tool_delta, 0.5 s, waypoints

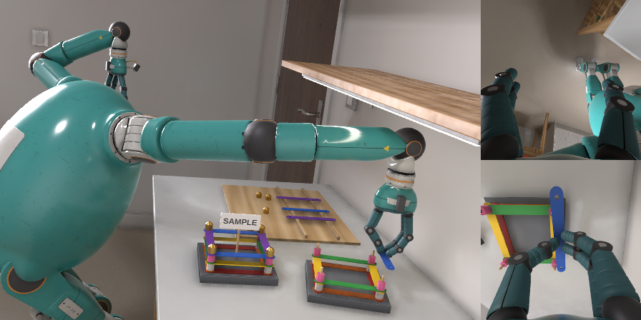R 368 436 1055, -1 100 1, 100 1 -3, 1, tips 0 -10 144, 12 8 145, -12 8 146. L -410 301 1837, 0 100 -1, 57 -1 -82, 126, tips 0 75 145, 12 -74 147, -12 -74 147. Base. Camera 537, 3 25 97, 99 -11 0

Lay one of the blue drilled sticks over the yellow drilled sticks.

R479505500499500507499t500511494i500492496m500491496 L500500500 B500500500
